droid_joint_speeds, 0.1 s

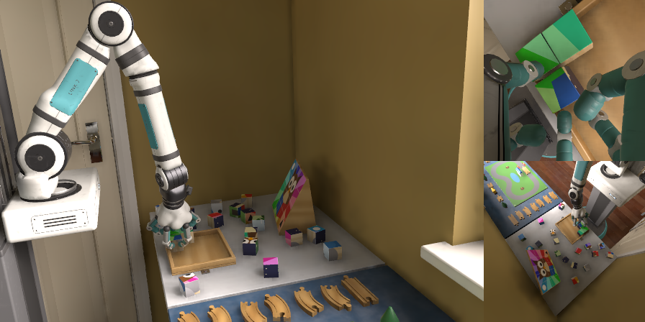R joints 2 28 143 68 25 22, 364 91 48, 0 40 -92, 0 -92 -40, 45, tips 0 -48 146, 26 -8 108, 13 17 147, -13 18 146, -25 -8 108. Torso joints 632. Base. Camera 258 -1185 631, 24 93 -27, 96 -26 -6

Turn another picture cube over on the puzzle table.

[0.00, -0.03, 0.01, -0.03, 0.01, 0.03, 0.72, 0.000, 0.000, 0.000, 0.000, 0.000, 0.000, 0.000, 0.000, 0.000, 0.000, 0.000, 0.000, 0.000, 0.000, 0.000, 0.000, 0.000, 0.000, 0.00]
